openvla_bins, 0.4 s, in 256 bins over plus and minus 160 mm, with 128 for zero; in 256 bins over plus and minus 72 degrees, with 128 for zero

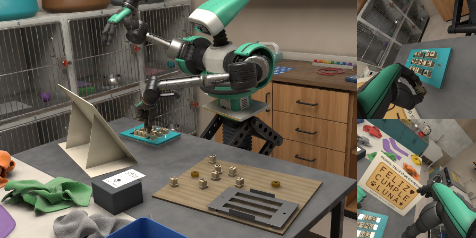R -240 -322 1783, 6 95 32, -83 23 -52, 96, tips 15 -12 123, 21 106 124, 4 106 125, -13 107 122, -28 104 102. L -120 37 1732, -11 95 28, 18 30 -94, 15, tips 15 -31 124, 23 -62 125, 6 -61 125, -10 -43 56, -22 -42 51. Base. Camera 667, -6 -95 -32

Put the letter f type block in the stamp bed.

128 128 128 128 128 128 255 128 128 128 128 128 128 128 128 128 128 128 128 128 128 128 82 112 205 132 188 149 1 128 128 128 128 128 128 128 128 128 128 128 128 128 128 128 128 128 128
